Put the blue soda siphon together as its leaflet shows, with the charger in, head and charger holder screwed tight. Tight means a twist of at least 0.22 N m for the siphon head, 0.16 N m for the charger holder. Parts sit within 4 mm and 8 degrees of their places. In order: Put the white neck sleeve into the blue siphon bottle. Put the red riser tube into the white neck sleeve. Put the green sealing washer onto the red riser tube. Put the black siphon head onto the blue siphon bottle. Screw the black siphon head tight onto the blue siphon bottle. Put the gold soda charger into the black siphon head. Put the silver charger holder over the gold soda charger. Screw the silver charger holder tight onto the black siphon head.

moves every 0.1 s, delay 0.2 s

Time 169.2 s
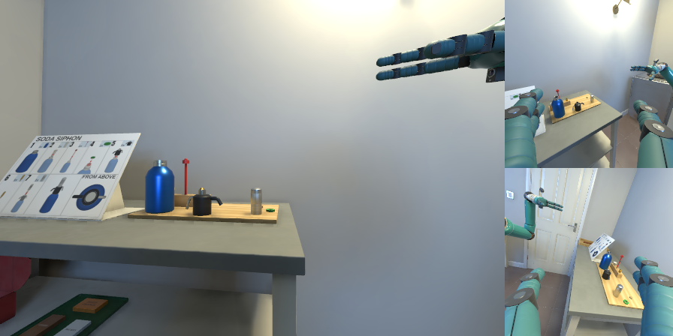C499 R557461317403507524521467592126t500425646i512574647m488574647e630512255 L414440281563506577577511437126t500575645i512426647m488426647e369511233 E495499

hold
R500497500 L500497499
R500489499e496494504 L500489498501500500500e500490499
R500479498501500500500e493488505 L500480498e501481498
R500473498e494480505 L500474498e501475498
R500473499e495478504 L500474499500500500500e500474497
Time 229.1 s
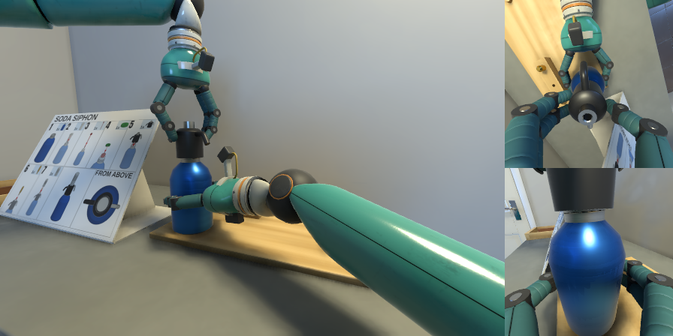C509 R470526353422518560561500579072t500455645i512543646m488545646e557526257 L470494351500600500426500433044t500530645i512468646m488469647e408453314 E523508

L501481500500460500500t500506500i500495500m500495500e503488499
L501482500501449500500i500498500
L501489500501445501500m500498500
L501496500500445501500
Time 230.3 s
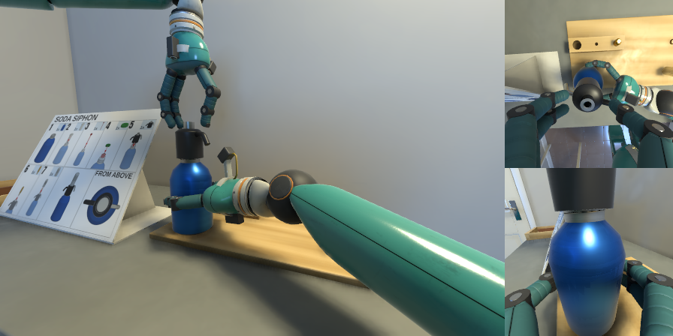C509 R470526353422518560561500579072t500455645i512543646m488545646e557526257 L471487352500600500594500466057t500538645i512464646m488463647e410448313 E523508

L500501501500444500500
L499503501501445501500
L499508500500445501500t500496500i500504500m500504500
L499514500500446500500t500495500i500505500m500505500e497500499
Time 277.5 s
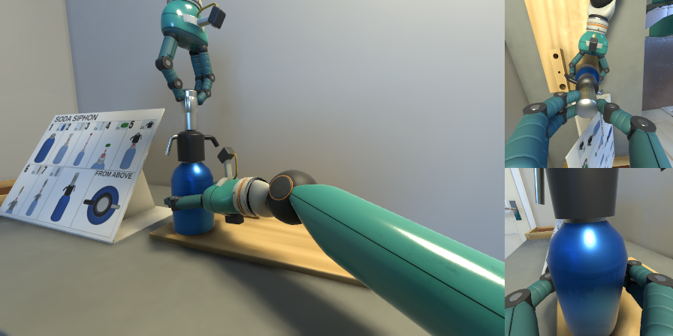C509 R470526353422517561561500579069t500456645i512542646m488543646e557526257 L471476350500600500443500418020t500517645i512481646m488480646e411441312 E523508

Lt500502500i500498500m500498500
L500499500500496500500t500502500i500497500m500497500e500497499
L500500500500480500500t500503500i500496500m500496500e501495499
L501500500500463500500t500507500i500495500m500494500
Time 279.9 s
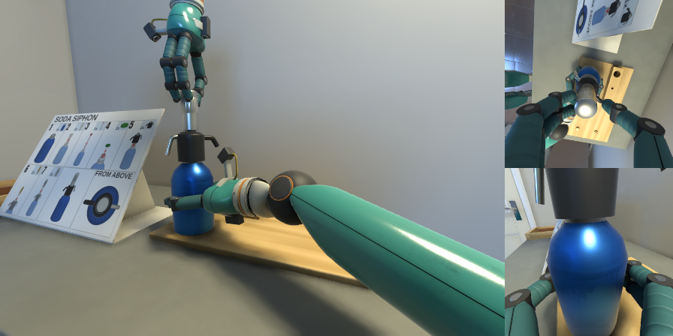C509 R470526353422517560561500579069t500456645i512542646m488543646e557526257 L471476352500600499508501600037t500528645i512474647m488474646e413433309 E523508

L499500499501444500500e499494497
L499500498500443500500
L500500498500443500500
L499501499500444500500t500497501i500504500m500503501
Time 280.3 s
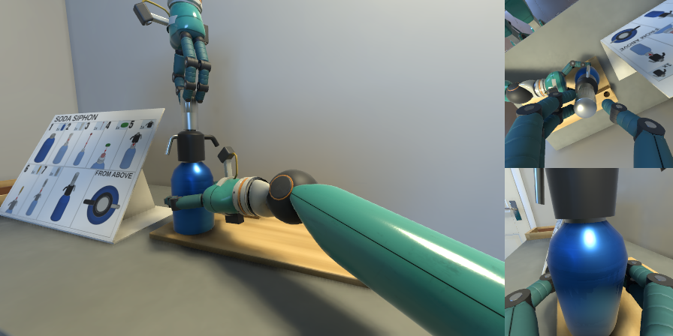C509 R470526353422517560561500579069t500456645i512542646m488543646e557526257 L471475352500600500430500572037t500528645i512474647m488474646e412431308 E523508

L500499499501448500500t500496501i500505500m500504501e500495497
L500500499501454501500t500496500i500505500m500504500
L500500499500473501500t500494500i500505500m500506500
L500500500500491500500t500494500i500501500m500506500
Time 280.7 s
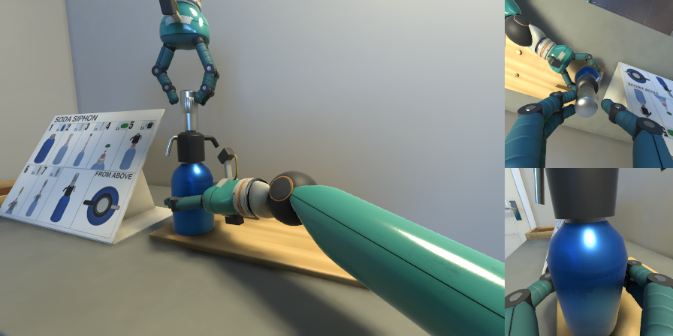C509 R470526353422517560561500579069t500456645i512542646m488543646e557526257 L470476351500600500400500497033t500526646i512476647m488476647e412430307 E523508

hold
Lt500499500i500501500m500502500
L499500500500502500500t500489496i500510497m500510497
L499500500499515500500t500479490i500519493m500518492
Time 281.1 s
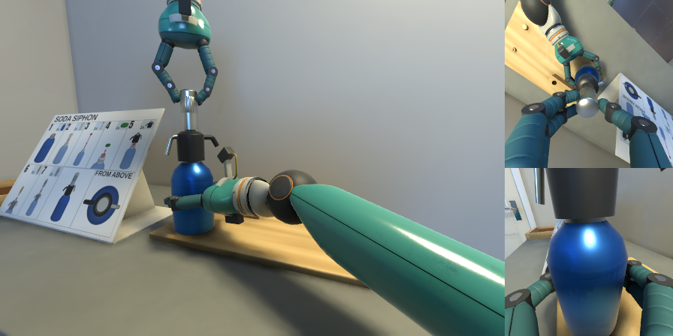C509 R470526353422517560561500579069t500456645i512542646m488543646e557526257 L471475351500600500404500473024t500520646i512478647m488479647e412429306 E523508

L500500501499531500500t500471485i500524490m500524489
L500500501500545500500e500502501
L500500501500554499500i500523491m500523490
L500500501499558500500
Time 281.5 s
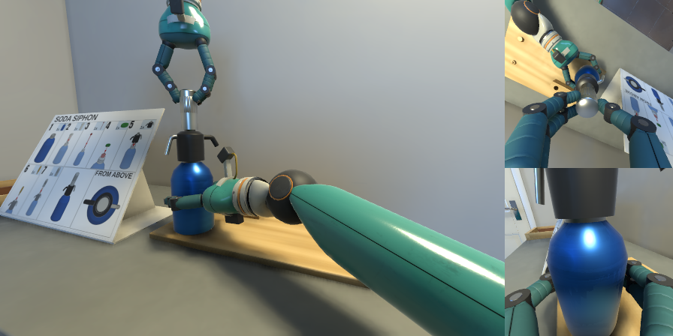C509 R470526353422517560561500579069t500456645i512542646m488543646e557526257 L470475351500600499401500488021t500519645i512481646m488481647e412430307 E523508

L501500502499558500500
L502500502500558500500e502502502
L501500501500558500500
L501500500499559500500
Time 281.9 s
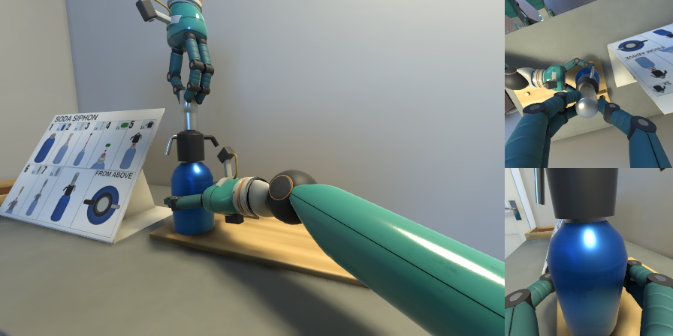C509 R470526353422517561561500579069t500456645i512542646m488543646e557526257 L471476352500600499430500571020t500518645i512481646m488481646e412432308 E523508

L502500500499559500500
L502500500500558499500
L502500500500558499500e500502501
L501500499499558500500
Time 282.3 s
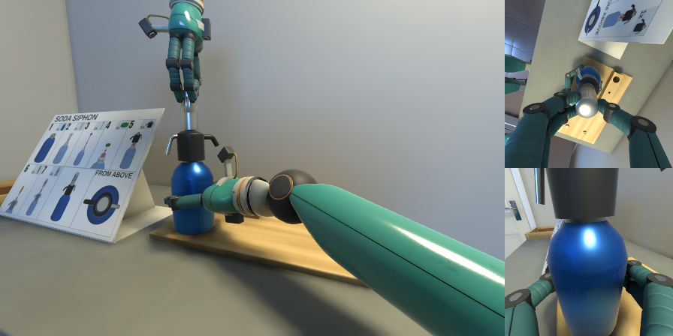C509 R470526353422517561561500579069t500456645i512542646m488543646e557526257 L471476352500600499510501600020t500518645i512481646m488481646e413434309 E523508

L501500499499559500500
L501500499500558500500
L501500499500558500500e500502501
L500500499499558500500
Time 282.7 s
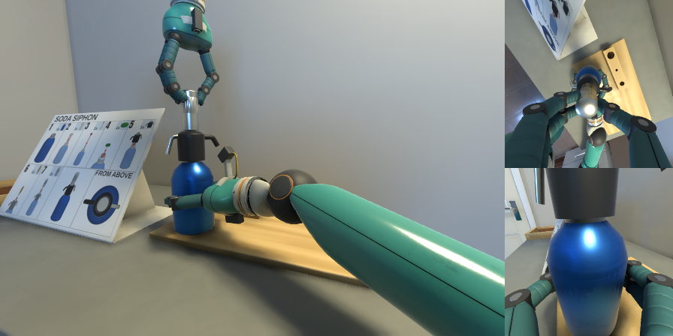C509 R471526353422517560561500579069t500456645i512542646m488543646e557526257 L472476351500600499582501557020t500518645i512481646m488481646e413435310 E523508

L500500498499558500500
L500500498499559499500
L499500499499559499500e499503501
L499500499499558500500
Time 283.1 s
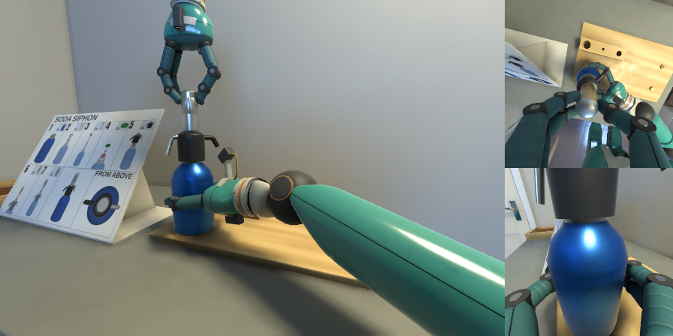C509 R470526353422517560561500579069t500456645i512542646m488543646e557526257 L472476351499600500599500485020t500518645i512481646m488481646e412437311 E523508

L499500499500558500500
L499501499500559500500
L498501499499559500500e498503500
L498500500499558500500
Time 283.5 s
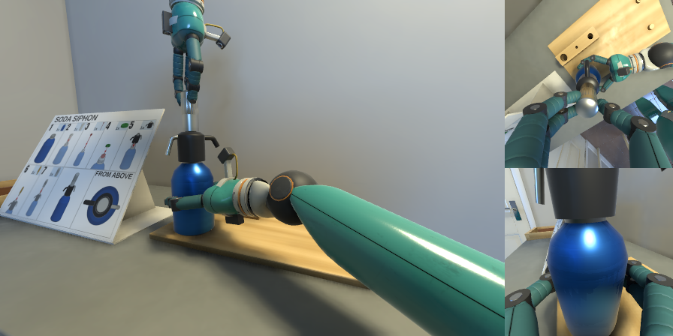C509 R471526353422517561561500579069t500456645i512542646m488543646e557526257 L472476350500600500542500409020t500518645i512481646m488481646e412439311 E523508

L499500501499556500500
L499501501499550500500
L499500500499540500500t500479490i500518493m500518493
L499500500499523500500t500493497i500506498m500506498
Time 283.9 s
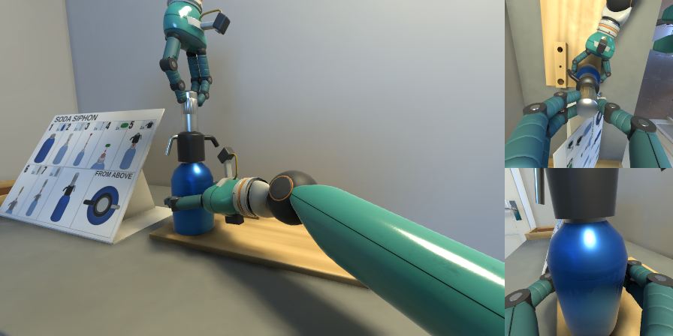C509 R470526353422517561561500579069t500456645i512542646m488543646e557526257 L471476350500600500458500409020t500518645i512481646m488481646e411441312 E523508

L500499500500508500500t500501500i500499500m500499500
L500499500t500502500i500498500m500498500
L500499500500497500500t500503500i500497500m500497500
L500500500500480500500t500503500i500496500m500496500e500495498
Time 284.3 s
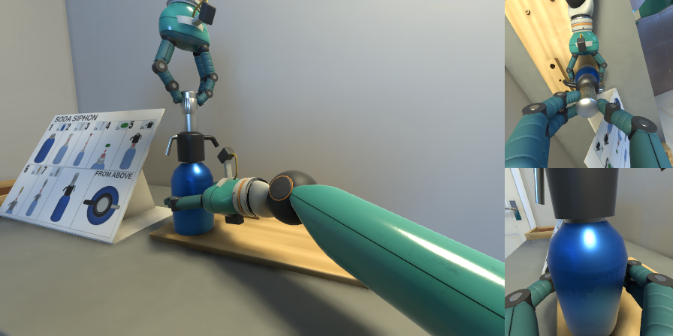C509 R470526353422517561561500579069t500456645i512542646m488543646e557526257 L471476350500600500428500431021t500519645i512480646m488481647e411442312 E523508

L501500499500462500500t500506500i500494500m500494500
L501500499501452500500i500496500m500496500
L501500500501448500500i500498500
L501500500500447500500
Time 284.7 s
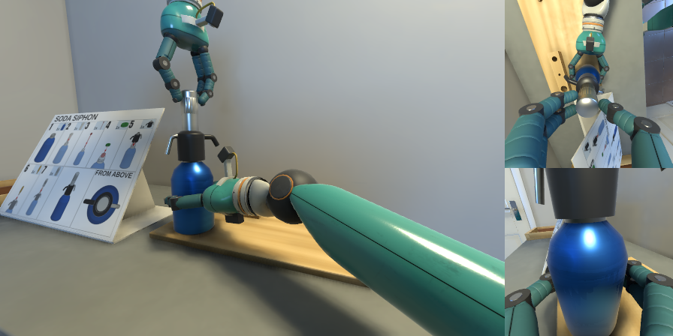C509 R470526353422517560561500579069t500456645i512542646m488543646e557526257 L471476350500600500450500413030t500523645i512476647m488476647e411440312 E523508

L502500500500447500500e502494499
L502500500500447501500
L502500501501446501500
L501501501501446500500
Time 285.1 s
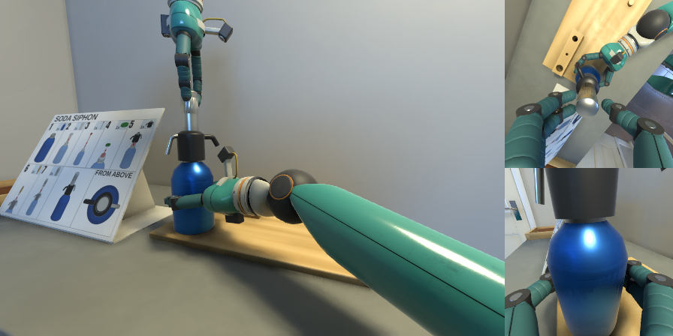C509 R470526353422517560561500579069t500456645i512542646m488543646e557526257 L471476350500600500526500403036t500527645i512473647m488474647e412439311 E523508

L501499501501446500500e501494498
L500500501500447500500
L500500502501447500500
L500500502501446500500
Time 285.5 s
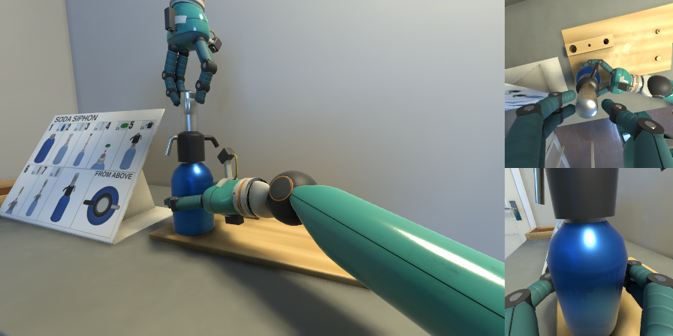C509 R470526353422517560561500579069t500456645i512542646m488543646e557526257 L472476351500600500588500452036t500527645i512473647m488474647e412438311 E523508

L500500501500447500500t500497500i500504500m500505500e501494498
L499500501500450500500t500496500i500505500
L499500502501455501500i500505500m500505500
L500500501500472501500t500496500i500505500m500505500
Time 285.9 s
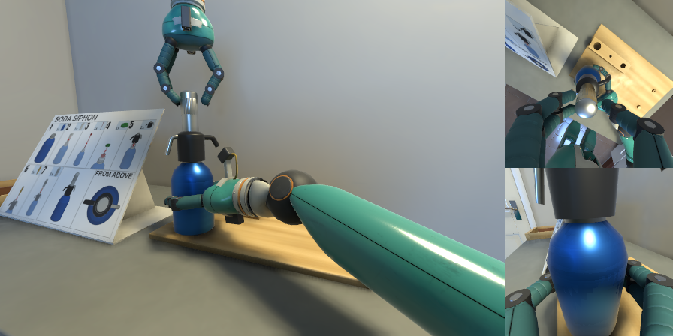C509 R470526353422517560561500579069t500456645i512542646m488543646e557526257 L472476351500600500598500519036t500527645i512473647m488474647e412436310 E523508

L501500500500490500500t500496500i500505500m500501499
L500500500t500496500i500505500m500500499
Lt500496501i500499500
L500500500500503500500t500495499i500505499m500506499
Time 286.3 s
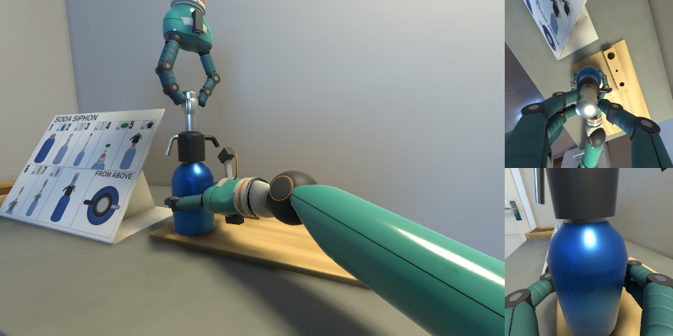C509 R471526353422517560561500579069t500456645i512542646m488543646e557526257 L472476352499600499575501566027t500522645i512479647m488478647e413435310 E523508

L501500500500514500500t500485494i500514495m500515496
L501500499500526500500t500476487i500523490m500523491
L501500499500537500500m500521492
L500500499499545500500t500483492i500517494m500516495
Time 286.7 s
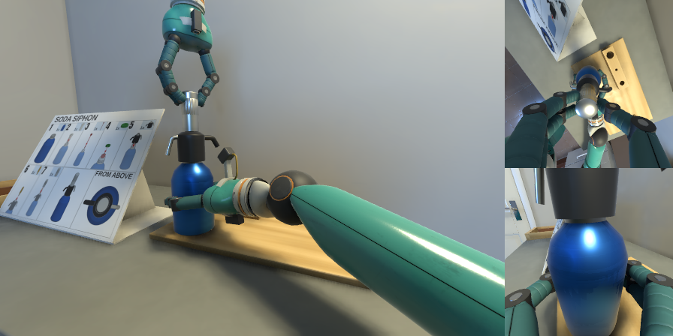C509 R471526353422517560561500579069t500456645i512542646m488543646e557526257 L472476352500600500577500563023t500519646i512479647m488478646e413436310 E523508

L500500499499548500500i500516494m500515495e500500500
L500500499499549499500
L500500498499549499500
L500500498500549500500
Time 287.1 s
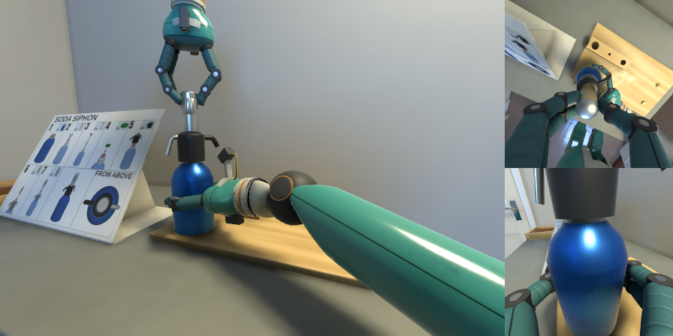C509 R471526353422517561561500579069t500456645i512542646m488543646e557526257 L472476351499600500600501501021t500519645i512481646m488480646e413437310 E523508

L500500498500549500500
L499500499499547499500
L499500499499540499500
L499500499500533500500e499499499
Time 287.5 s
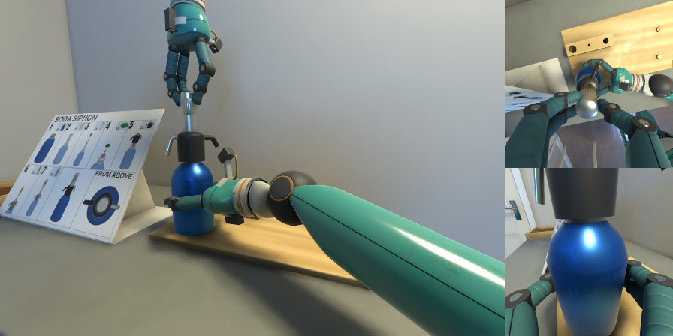C509 R470526353422517560561500579069t500456645i512542646m488543646e557526256 L472477350499600500575501434021t500519645i512481646m488480646e412439311 E523508

L499500499500530500500
L499500500499529500500t500479490i500518493m500517494
L499500500499530500500t500477489i500520492m500519493
L499500500499529500500t500474487i500522491m500521492
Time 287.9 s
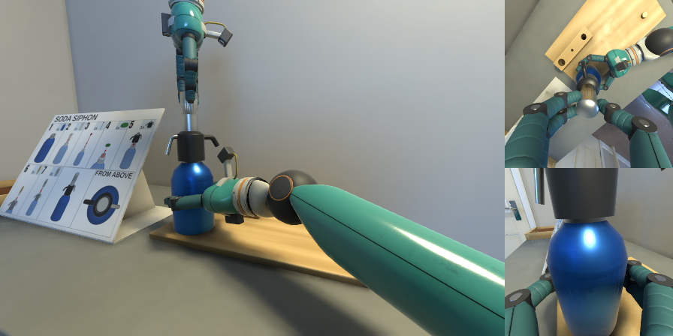C509 R470526353422517561562500579069t500456645i512541646m488543645e557526257 L472476350500600500531500405021t500519645i512481646m488480646e411439311 E523508

L499500500500525500500
L499500500500519500500
L499500500499511500500
L500500500499505500500
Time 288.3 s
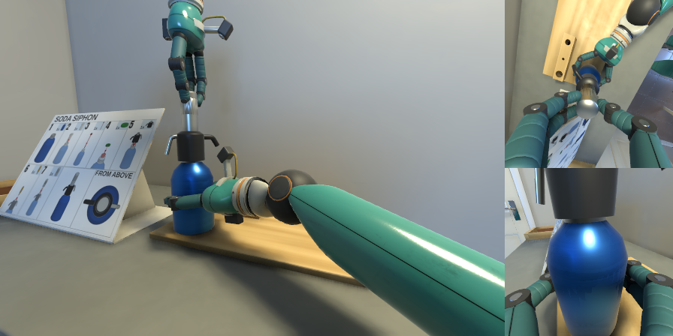C509 R470526353423517561562500578069t500456645i512541646m488543645e557526256 L471476350500600500491500400020t500519644i512482646m488481646e411440312 E523508

hold
hold
L500500500500508500500
L499500500500515500500
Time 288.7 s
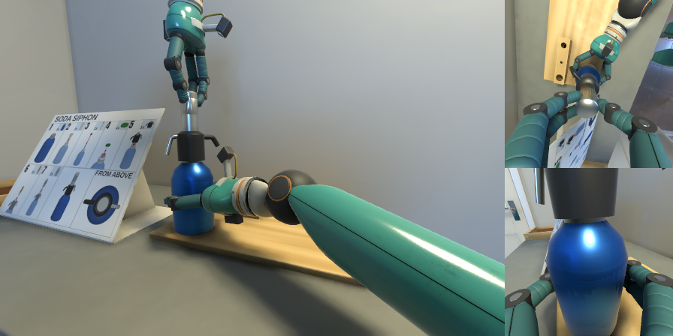C509 R470526353423517561562500578069t500456645i512541646m488543645e557527256 L471476350500600500482500402020t500519645i512481646m488481646e411440312 E523508

L499500500500517500500
L500500500499516500500
L500500500499510500500i500524490m500518493
hold
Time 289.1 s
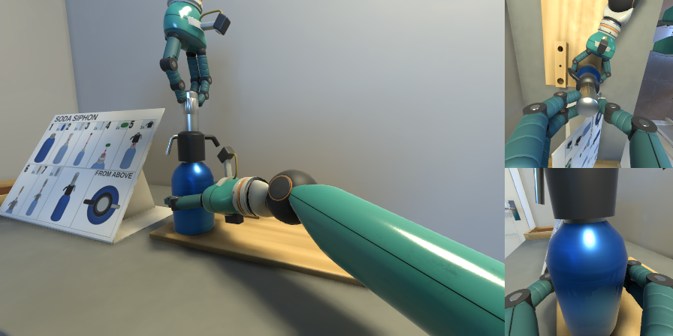C509 R471526353423517561562500578069t500456645i512541646m488543645e557526256 L471476350500600500466500406020t500519644i512480646m488482646e411441312 E523508

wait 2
Rt500516499i500487499m500487499 Lt500486495i500513496m500509497
Rt500499500i500499500m500499500 L500499499t500501500i500501500m500501500
Rt500499500i500501500m500501500 Lt500502500i500499500m500499500
Rt500498500i500503500m500502500 Lt500503500i500498500m500497500
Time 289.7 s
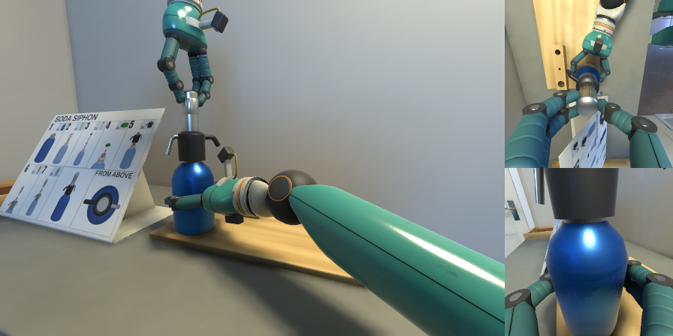C509 R471526353423517561562500578069t500456645i512541646m488543645e557527256 L471476350500600500459500409020t500519645i512480646m488483646e411441312 E523508

Rt500497500i500504500m500503500 Lt500503500i500497500m500496500
Rt500493500i500509500m500508501 L501499500t500507500i500493500m500491500
Rt500487500i500513500m500513501 L501495500i500493499m500490500
R501499499t500491500m500510501 L500489500t500505500i500495499
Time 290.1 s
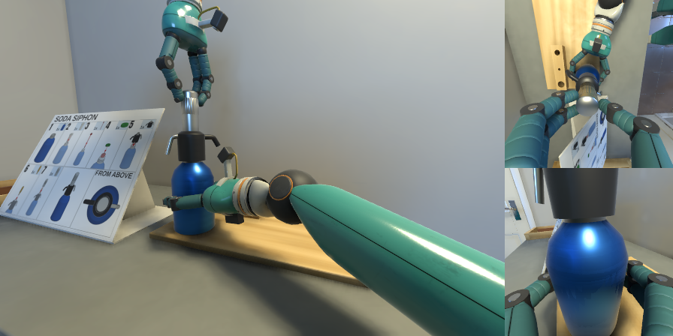C509 R471526353422518561562500579075t500453645i512544646m488545645e557526257 L471476350500600500459499409027t500522645i512477647m488480646e411441312 E523508

R505498496i500506500 L498483501500499500500i500499500m500497500e503491498
R509498493m500501500 L494479503500495500500t500505500i500497500m500496500
R515497488 L483481507500484500500t500509500i500493500m500493500e495490493
R520496485 L469488512500473500500i500493500e488490490
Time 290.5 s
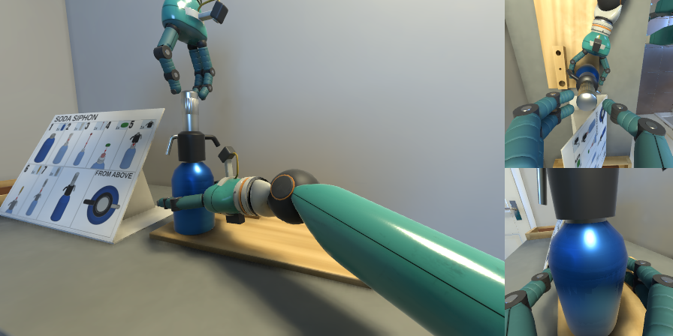C509 R471526352422518560561500579097t500442645i512556646m488557646e558527256 L471472350500600499459499409040t500528645i512471646m488471646e412439312 E523508

R523492483500500499500 L460494515501465500500e483494489
R523486482499500498500 L458498516501462501500
R520478484496500496500 L460502516500465501500
R516469488494500493500 L466501514500470500500
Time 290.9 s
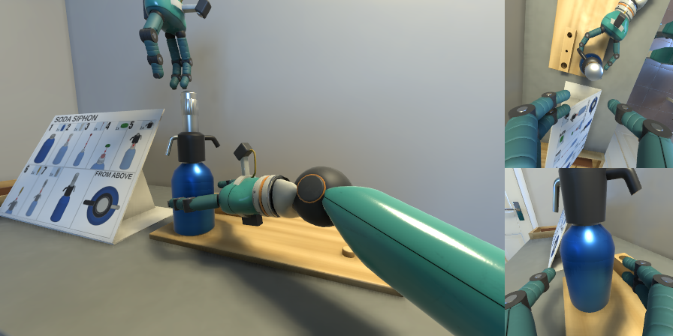C509 R479524346422518561561500579097t500442645i512556646m488557646e565531251 L459466355500600500494500400055t500537645i512465646m488465646e408436308 E523508

R511473493495500493500 L476502510501479501500
R506482496496500496500e508487511 L485501506501487501500
R502492498498500498500 L494500502500494500500
L498500500500498500500
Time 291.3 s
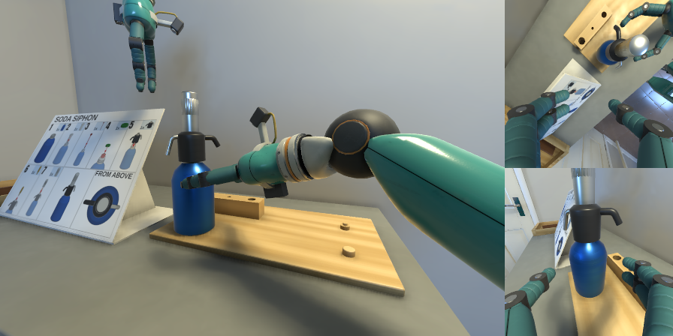C509 R486513341425528559562500579097t500442645i512556646m488557646e571528252 L444466360500600500538500407056t500537645i512464646m488464646e403437305 E523508

L500500500
hold
hold
hold
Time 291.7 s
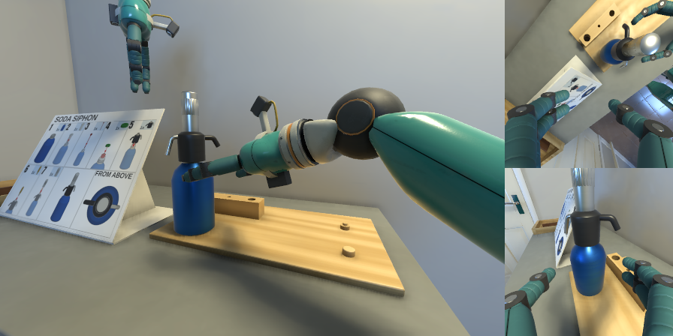C509 R487511340425531559562500579097t500442645i512556646m488557646e572526254 L442467361500600500543500410056t500537645i512464646m488464646e403437305 E523508

hold
hold
hold
hold
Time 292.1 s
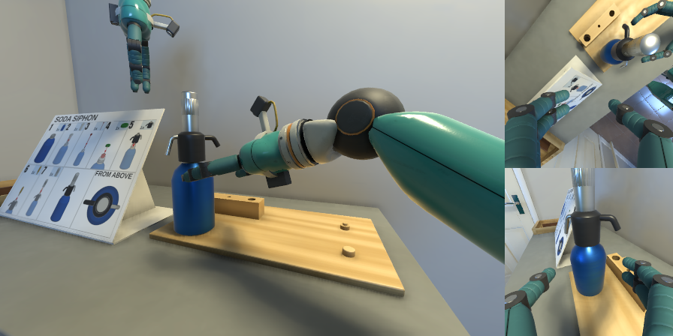C509 R487511340425531559562500579097t500442645i512556646m488557646e572526254 L443466361500600500543500410056t500537645i512464646m488464646e403437305 E523508

hold
hold
hold
hold
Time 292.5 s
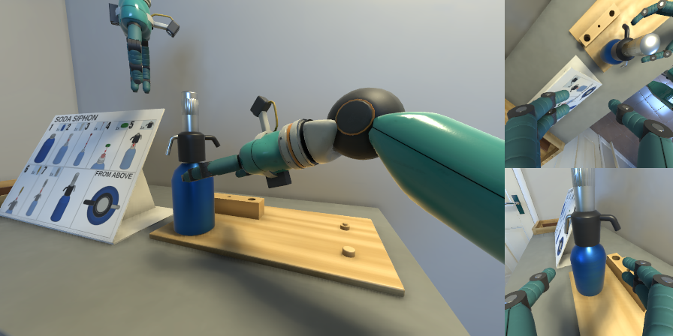C509 R487511340425531559562500579097t500442645i512556646m488557646e572526254 L443466361500600500543500410056t500537645i512464646m488464646e403437305 E523508

done
